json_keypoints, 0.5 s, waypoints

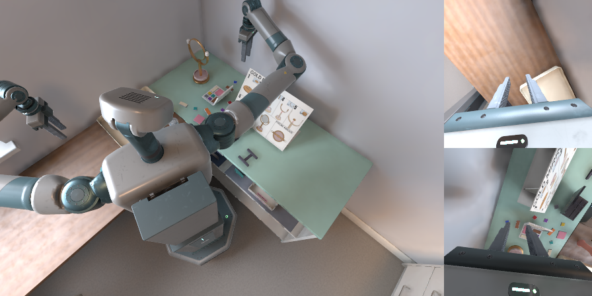R 522 -646 299, -1 0 -100, -50 87 1, 44. L 509 348 293, -1 0 -100, 99 -12 -1, 44. Base. Camera -276 -54 1110, 39 -22 -89, -48 -88 0
{"right": {"points": [522.7, -646.4, 419.4, 537.9, -673.6, 299.2, 505.9, -618.2, 299.7]}, "left": {"points": [510.5, 348.6, 412.8, 540.9, 344.5, 292.4, 477.4, 352.2, 293.1]}, "base": [0.0, 0.0, 0.000]}

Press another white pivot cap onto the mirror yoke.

{"right": {"points": [522.7, -644.8, 420.1, 538.8, -672.5, 300.2, 507.1, -616.9, 300.1]}, "left": {"points": [509.8, 348.0, 412.7, 540.7, 344.8, 292.5, 477.2, 352.5, 292.9]}, "base": [0.0, 0.1, 0.001]}
